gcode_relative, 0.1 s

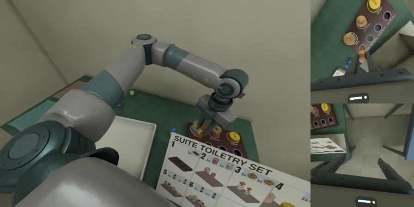R 341 -497 373, 0 0 -100, 0 -100 0, 128. L 458 11 157, 0 1 -100, -43 -90 -1, 29. Base. Head 34 46. Camera 120 42 602, 57 40 -72, 57 -82 0

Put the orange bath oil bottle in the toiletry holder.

T1 G91 G1 X0.0 Y0.3 Z0.1
T2 G91 G1 X0.1 Y0.1 Z-10.7 A0.0 B0.0 C0.0 S24.3
